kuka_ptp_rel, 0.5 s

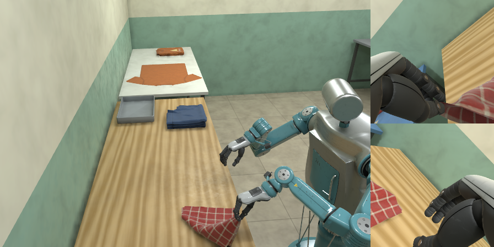R joints 61 15 -33 121 13 -105 36, 569 -107 200, 31 3 -95, 95 8 31, 34, tips 15 22 125, 21 71 126, 4 71 126. L joints 87 44 -68 110 33 -82 66, 632 201 182, 31 3 -95, -95 -9 -31, 0, tips 14 -40 124, 22 -53 126, 4 -52 126. Torso joints 218. Base. Camera 978 997 1018, -16 -87 -46, -98 19 -2

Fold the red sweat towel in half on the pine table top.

R: PTP_REL {A1 -0.09, A2 0.12, A3 0.13, A4 0.07, A5 0.10, A6 0.07, A7 -0.03}
R: GRIP(34.0)
L: PTP_REL {A1 0.18, A2 -1.74, A3 -0.32, A4 0.04, A5 -1.26, A6 -2.71, A7 1.96}
SET_base({forward -5.2, left 26.9, turn_left -1.89})
